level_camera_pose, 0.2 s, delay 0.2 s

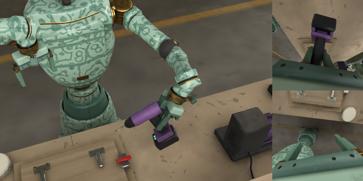R -374 790 823, 0 100 0, -78 0 -63, 110. L 66 933 705, -47 85 -25, 19 -18 -97, 31. Camera 1966, -1 73 68, 100 2 0
R406697456500600500422500437110 L516733426453585475519482403031

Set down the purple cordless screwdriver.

L526736430437570468536490407000
